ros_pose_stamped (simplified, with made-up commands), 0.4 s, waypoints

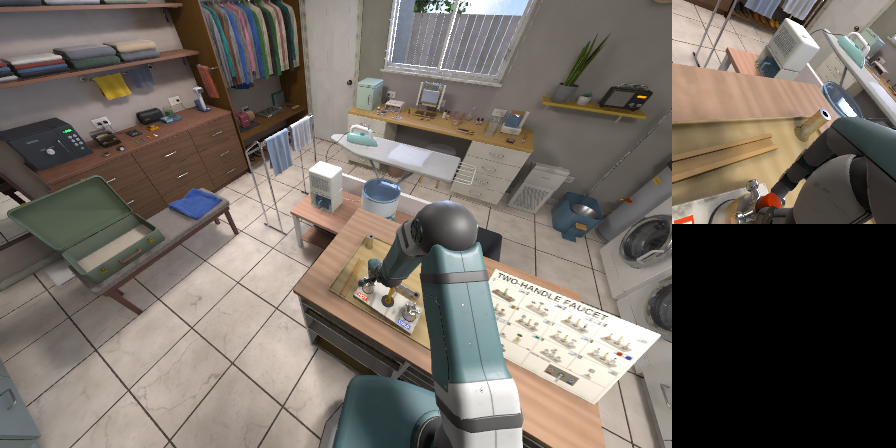R 524 219 122, -2 4 -100, 94 34 0, 4, tips 16 33 124, 16 60 126, 7 45 62. Base. Camera 16 199 941, 66 22 -71, 32 -95 0
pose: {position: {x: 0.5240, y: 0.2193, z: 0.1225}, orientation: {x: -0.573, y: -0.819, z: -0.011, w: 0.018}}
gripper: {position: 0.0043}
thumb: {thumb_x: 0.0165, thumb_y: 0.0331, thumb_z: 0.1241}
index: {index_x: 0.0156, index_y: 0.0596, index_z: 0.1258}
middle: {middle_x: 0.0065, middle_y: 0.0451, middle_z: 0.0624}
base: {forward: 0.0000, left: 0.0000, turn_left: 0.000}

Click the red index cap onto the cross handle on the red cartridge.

pose: {position: {x: 0.5240, y: 0.2195, z: 0.1113}, orientation: {x: -0.573, y: -0.819, z: -0.011, w: 0.017}}
gripper: {position: 0.0000}
thumb: {thumb_x: 0.0214, thumb_y: 0.0733, thumb_z: 0.1026}
index: {index_x: 0.0242, index_y: 0.0212, index_z: 0.1037}
middle: {middle_x: 0.0066, middle_y: 0.0451, middle_z: 0.0630}
